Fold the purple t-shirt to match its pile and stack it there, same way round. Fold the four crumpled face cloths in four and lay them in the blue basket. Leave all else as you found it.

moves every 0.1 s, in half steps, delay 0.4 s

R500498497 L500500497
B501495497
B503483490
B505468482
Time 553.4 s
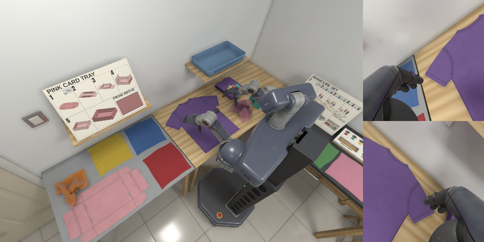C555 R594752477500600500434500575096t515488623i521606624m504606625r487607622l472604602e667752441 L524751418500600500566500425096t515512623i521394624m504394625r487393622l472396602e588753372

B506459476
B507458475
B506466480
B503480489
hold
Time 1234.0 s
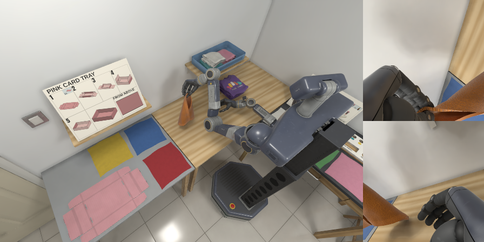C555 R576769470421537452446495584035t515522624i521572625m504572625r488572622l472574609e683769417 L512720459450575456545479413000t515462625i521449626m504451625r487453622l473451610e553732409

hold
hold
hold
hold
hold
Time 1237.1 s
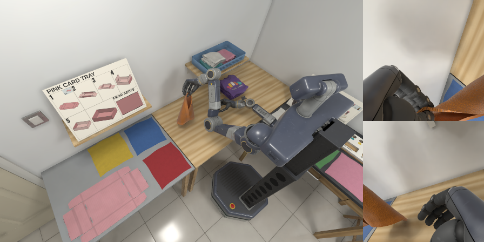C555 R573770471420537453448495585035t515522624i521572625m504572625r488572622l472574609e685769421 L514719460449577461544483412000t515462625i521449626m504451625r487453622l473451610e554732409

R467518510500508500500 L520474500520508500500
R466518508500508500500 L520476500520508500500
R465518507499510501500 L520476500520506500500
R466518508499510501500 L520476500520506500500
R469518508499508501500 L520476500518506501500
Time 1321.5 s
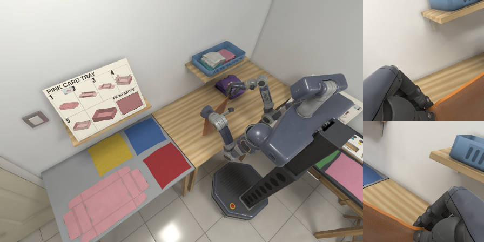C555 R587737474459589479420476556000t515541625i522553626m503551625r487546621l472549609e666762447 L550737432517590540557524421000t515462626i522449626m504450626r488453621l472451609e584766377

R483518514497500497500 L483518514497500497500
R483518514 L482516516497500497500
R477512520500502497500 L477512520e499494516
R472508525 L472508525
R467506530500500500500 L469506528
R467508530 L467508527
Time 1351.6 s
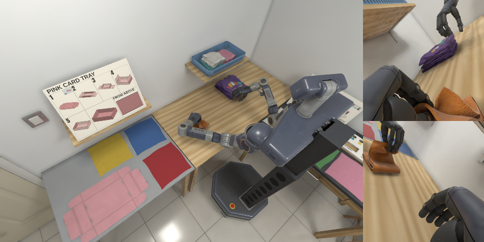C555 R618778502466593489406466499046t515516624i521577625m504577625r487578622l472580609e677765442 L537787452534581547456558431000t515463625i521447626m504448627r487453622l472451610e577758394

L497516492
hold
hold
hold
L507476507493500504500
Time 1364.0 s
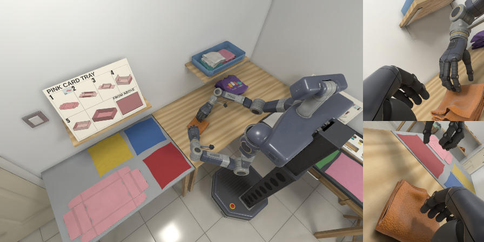C555 R548797465477596486437474427064t515507624i521586625m504586625r487587622l473589609e639745456 L531775420509581558511557419035t515478624i521428626m504428625r487428622l472426610e597769355

R499500496496500504500t500504500i500498500m500499500r500497500l500497500
R499500496496500504500t500509500i500495500m500497500r500495500l500495500
R499500496496500504500t501515499i500492500m501496499
R500500494494500506500m501495500r500495500l499496500
R500498494494500506500t501514498i500491499m500493499r500494500l500495500
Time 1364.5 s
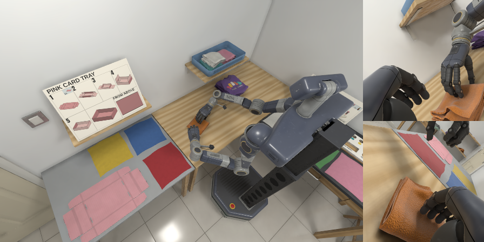C555 R547799464475596484437472427058t515511624i521583625m504584625r487584622l473587609e638745455 L531775420509581558511557419035t515478624i521428626m504428625r487428622l472426610e597769355

R500498494493500504500t500512498i500491499m500492500r500493500l500493500
R499498496494500506500t500510498i500492499m500493499r500493500l500493500
R500498497494500506500t500508498i500493499m500494499r500494500l500494500
R501500496493500507500i500494499m500495499r500494500l500494500
R499500496493500507500t500504499m500495500r500495500l500495500
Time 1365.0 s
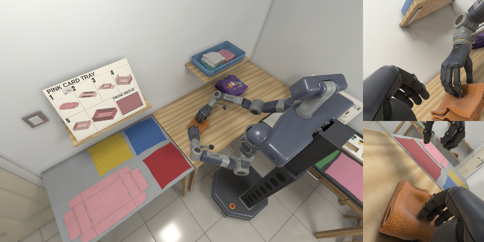C555 R546799462471593479439465429029t516530622i521571625m504576625r488575622l473577609e637744455 L531775420509581558511557419035t515478624i521428626m504428625r487428622l472426610e597769355

R500498494494500503500t500504499i500495499m500496500r500496500l500496500
R500496494497500503500m500497500r500497500l500497500
R499496496t500504500i500496500m500497500r500497500l500497500
R499496496500500500500i499496500m500497500
R500496497501500499500r500498500l500498500
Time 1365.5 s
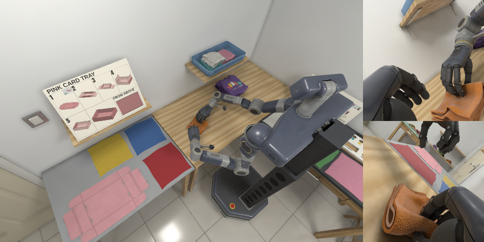C555 R545799461467590474441458431014t516538621i521564624m504568624r488566622l472568609e636743455 L531775420509581558511557419035t515478624i521428626m504428625r487428622l472426610e597769355

Rt500502500m500498500r500497500l500497500
Rt500499501i500498500r500497500
Rt500497501i500499500l500498500
Rt499497501m500499500r500498500l500498500
Rt499497501r500498500
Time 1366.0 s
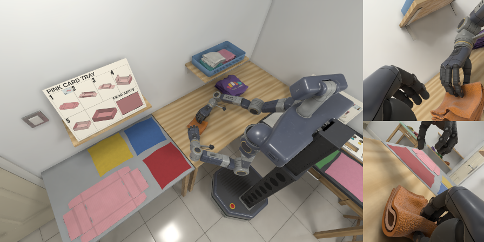C555 R545799461466590474441458431011t516538622i520563625m504565624r488563622l472565609e636743455 L531775420509581558511557419035t515478624i521428626m504428625r487428622l472426610e597769355

Rm500500501
Rt500498501i501500501
hold
Rt500501500i500499500m500499500r500499500l500499500
Rt501507498i500495498m500497499r500498500l500498500
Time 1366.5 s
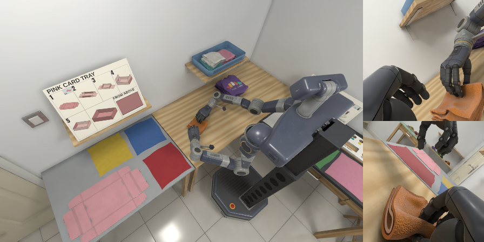C555 R545799461466590474441458431016t515532624i521563626m504564625r487559622l472561609e636743455 L531775420509581558511557419035t515478624i521428626m504428625r487428622l472426610e597769355

Rt501514496i499492498m500495499
Rt501515495i500492498
Rm500496499
Rt501513496i500492498m500496499r500498500l500499500
hold
Rm500496499l500499500
Rt501514495i499492497m500495498r500498499l500498500
R504496499i499491497
R507486499499502501500
R508476500496504501500
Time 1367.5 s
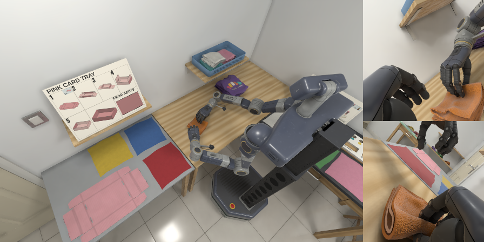C555 R545799461466590474441458431008t515537623i521560625m504561625r487557622l472558609e636743455 L531775420509581558511557419035t515478624i521428626m504428625r487428622l472426610e597769355

R510470501496504501500r500499500
R508466503496504501500
R510468501494504503500
R511466503494504503500
R524462510496504501500
R535454518496504501500
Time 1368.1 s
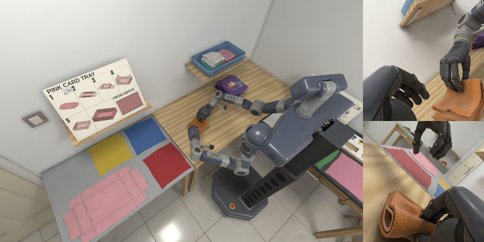C555 R546793461465589472439455434007t515538623i521559625m504560625r487556622l472557609e640747454 L531775420509581558511557419035t515478624i521428626m504428625r487428622l472426610e597769355

R542452523496506501500e537516508
R542450523496506501500
R541450521496506501500
R541452521
R541452521497504500500
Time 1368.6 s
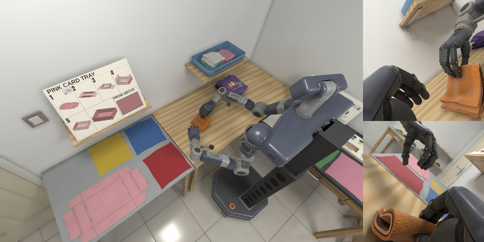C555 R552783464462588470438452438007t515538623i521559625m504560625r487556622l472557609e648752454 L531775420509581558511557419035t515478624i521428626m504428625r487428622l472426610e597769355

R541452521496506501500
R541450521496506501500
R542450523496506501500
R542450523496506501500
R538456518497504500500
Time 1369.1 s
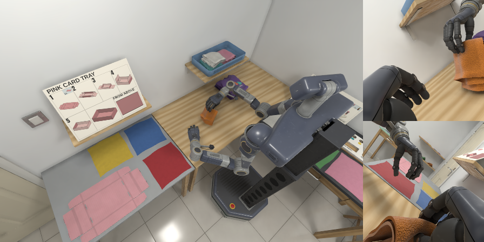C555 R562770470460586470435450443007t514538623i521559625m504560625r487556622l472557609e655755455 L531775420509581558511557419035t515478624i521428626m504428625r487428622l472426610e597769355

R523472511
hold
R501498499
hold
hold
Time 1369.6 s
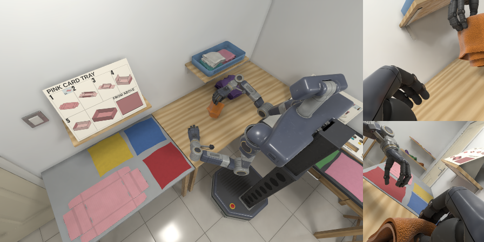C555 R573757476457585469433447448007t514538623i521559625m504560625r487556622l472557609e658755457 L531774420509581558510557419035t515478624i521428626m504428625r487428622l472426610e597769355

hold
hold
hold
R500498497
hold
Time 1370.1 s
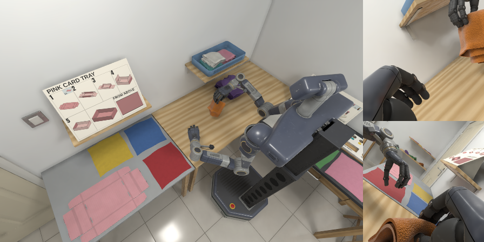C555 R573757476457585469433447448007t514538623i521559625m504560625r487556622l472557609e658755457 L531775420509581558511557419035t515478624i521428626m504428625r487428622l472426610e597769355

hold
hold
hold
hold
hold
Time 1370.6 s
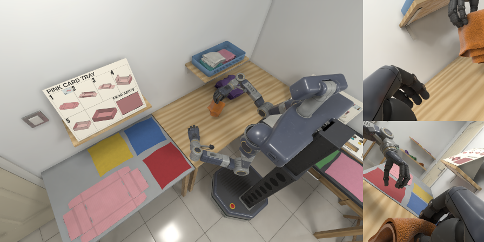C555 R573757476457585469433447448007t514538623i521559625m504560625r487556622l472557609e658755457 L531775420509581558511557419035t515478624i521428626m504428625r487428622l472426610e597769355

hold
hold
hold
hold
hold
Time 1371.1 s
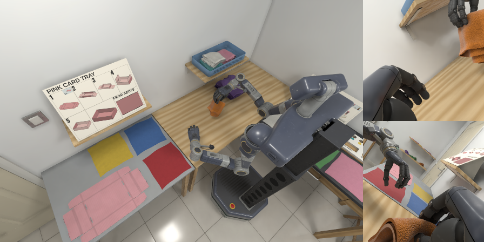C555 R573757476457585469433447448007t514538623i521559625m504560625r487556622l472557609e658755457 L531775420509581558511557419035t515478624i521428626m504428625r487428622l472426610e597769355

hold
hold
hold
hold
hold
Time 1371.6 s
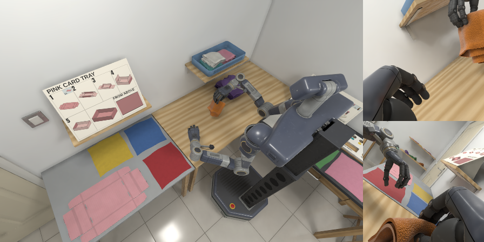C555 R573757476457585469433447448007t514538623i521559625m504560625r487556622l472557609e658755457 L531775420509581558511557419035t515478624i521428626m504428625r487428622l472426610e597769355

hold
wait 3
R511468508499502501500
R520438520497504503500
R525426525497506503500
R524428524
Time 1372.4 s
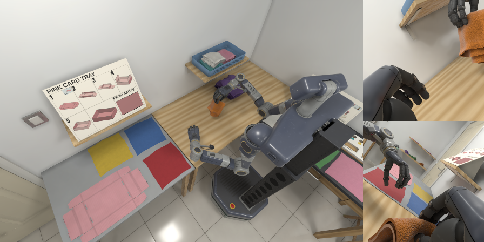C555 R573757476457585469433447448007t514538623i521559625m504560625r487556622l472557609e658755457 L531775420509581558511557419035t515478624i521428626m504428625r487428622l472426610e597769355

R523426523497504503500
R523426523497504503500
R523426525497504503500
R523426525499504501500
R523428523499504501500
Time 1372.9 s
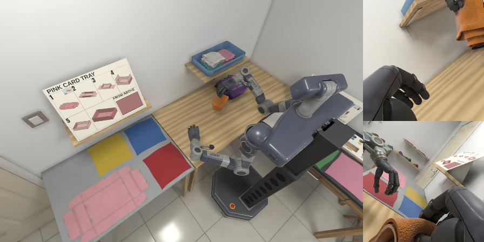C555 R578738482454583469432445452007t514538623i521559625m504561625r487556622l472557609e658750463 L531775420509581558511557419035t515478624i521428626m504428625r487428622l472426610e597769355

R523428523497504503500e503464534
R523428523497504503500
R521432521497504503500
R513458513
R506486503
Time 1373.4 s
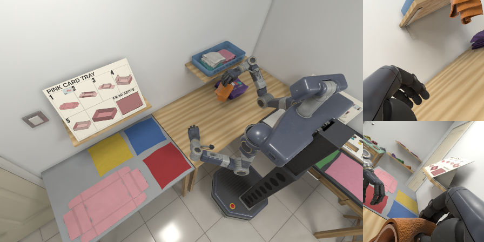C555 R584720489452582469431443455007t514538623i521559625m504561625r487556622l472557609e657741472 L531775420509581558511557419035t515478624i521428626m504428625r487428622l472426610e597769355

hold
hold
R500498497
R500492497e500492500 L501492499e497492503
R501482499e500482500 L501482499e497482503
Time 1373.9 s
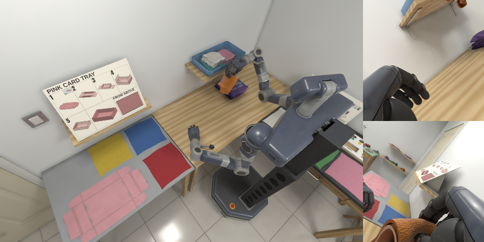C555 R587709493450581469431441458007t514538623i521560625m504561625r487556622l472557609e657736476 L531775420509581558511557419035t515478624i521428626m504428625r487428622l472426610e597769355

R503470497e500470500 L501470499e499470501
R503460497e500462500 L501460499e497462503
R501450499e499454501 L501452499e497458506
R501448499e497452503 L501450499e496458507
R500452497e499454501 L501452499e497460506
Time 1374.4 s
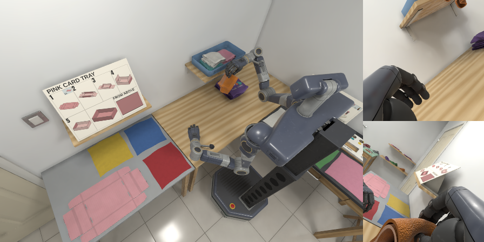C555 R587707493450581469431441458007t514538623i521560625m504561625r487556622l472557609e657732476 L531772420509581558510557419035t515478624i521428626m504428625r487428622l472426610e597766355

R500460497e500460500 L501458499e497460503
R501462499e500460500 L501460499e499460501
R503458497e500460500 L501460499e499460501
R503460497e500460500 L501462499e499460501
R503460497e500460500 L501460499e499460501
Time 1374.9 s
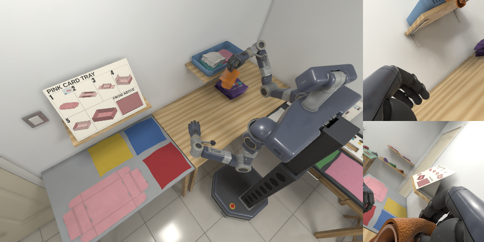C555 R587694493450581469431441458007t514538623i521560625m504561625r487556622l472557609e657720476 L531759420509581558510557419035t515478624i521428626m504428625r487428622l472426610e597755356

R501460499e500458500 L501458499e499460501
R501458499e500458500 L501458499e499460501
R501460499e500460500 L501460499e499460501
R501458499e500460500 L503460497e499460501
R503460497e500460500 L503460497e499460501
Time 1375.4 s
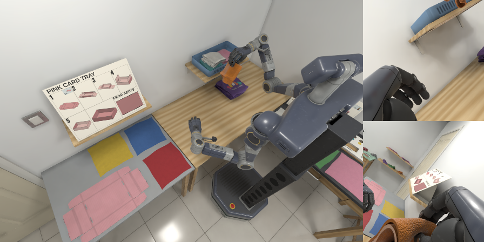C555 R587683493450581469431441458007t514538623i521560625m504561625r487556622l472557609e657709476 L531748420509581558510557419035t515478624i521428626m504428625r487428622l472426610e597744356

R503460497e500460500 L500460497e497460503
R501460499e500460500 L500462497e497460503
R501464499e500462497 L501466499e500460500
R500474497e501470496 L501476499e500464497
R501488496e501484496 L501488499e499480499
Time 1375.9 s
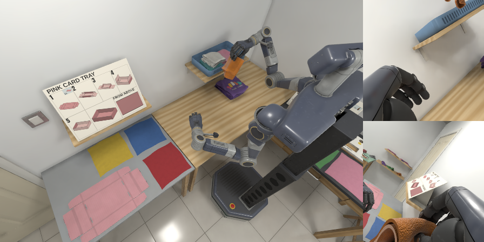C555 R587672493450581469431441458007t514538623i521560625m504561625r487556622l472557609e657698476 L531737420509581558510557419035t515478624i521428626m504428625r487428622l472426610e597733356

hold
hold
L501496499
hold
hold
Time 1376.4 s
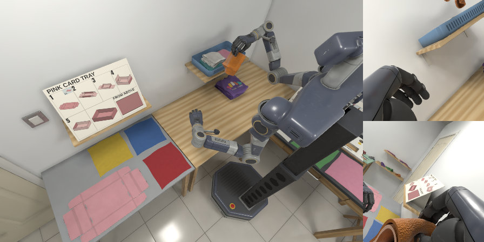C555 R587666493450581469431441458007t514538623i521560625m504561625r487556622l472557609e657692475 L531731420509581558510557419035t515478624i521428626m504428625r487428622l472426610e597725355

B503500500
B511500500
B523500500
B534500500
B542500500
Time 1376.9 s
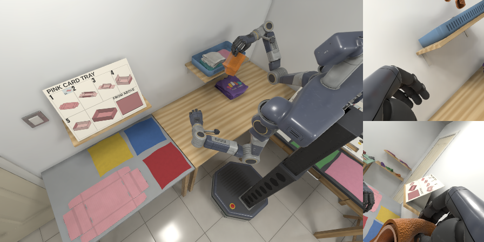C555 R587666493450581469431441458007t514538623i521560625m504561625r487556622l472557609e657692476 L531731420509581558510557419035t515478624i521428626m504428625r487428622l472426610e597726355

B547500500
B549500500
B548500500
B545500500
B539500500
